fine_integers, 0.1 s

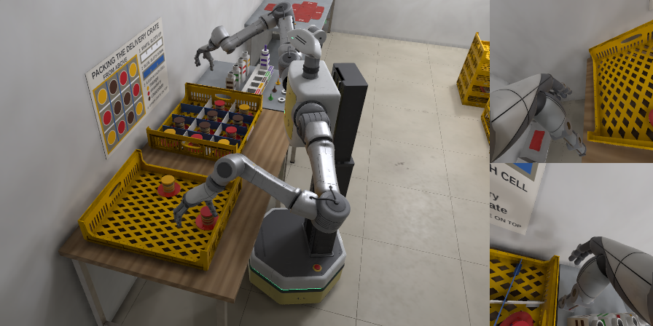R 501 -628 1024, 0 -1 -100, 75 -66 1, 80, tips 11 3 133, 26 98 136, 7 99 136, -11 43 71. L 506 521 1031, 0 0 -100, -99 -17 0, 104, tips 9 10 133, 25 -112 135, 6 -113 135, -11 -113 131. Base. Camera 424 1473 2032, -6 -77 -63, -100 6 2
50133,-62814,102438,28588,12830,-68,7974,1079,266,13343,2594,9830,13550,705,9891,13554,-1054,4342,7087,50590,52142,103067,24043,-20215,-26,10370,877,993,13308,2490,-11245,13485,648,-11258,13531,-1138,-11328,13128,0,0,0

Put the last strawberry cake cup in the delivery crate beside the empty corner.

51757,-57418,101550,28032,14080,50,7961,1099,262,13345,2589,9810,13543,702,9907,13556,-1054,4341,7097,50581,52129,103072,24035,-20210,-14,10370,877,990,13309,2490,-11246,13484,648,-11256,13531,-1138,-11327,13128,-1,-2,0
